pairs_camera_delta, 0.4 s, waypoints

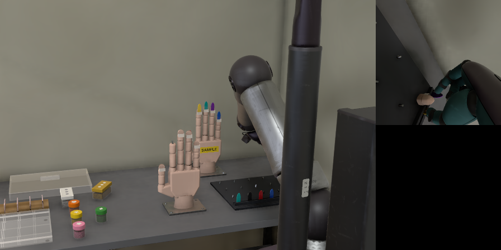R 321 174 1519, 16 96 -23, 94 -8 32, 16, tips 15 25 124, 15 68 125, 6 44 74, -10 40 66, -22 39 60. Camera 616, 1 -96 -27

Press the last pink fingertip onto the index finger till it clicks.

position x=+0 y=+17 z=+5 rotation rx=+0.1 ry=+0.0 rz=+0.0 grip=+1 thumb thumb_x=+0 thumb_y=+0 thumb_z=+0 index index_x=-1 index_y=+0 index_z=+0 middle middle_x=+0 middle_y=+0 middle_z=+0 ring ring_x=+0 ring_y=+0 ring_z=+0 little little_x=+0 little_y=+0 little_z=+0
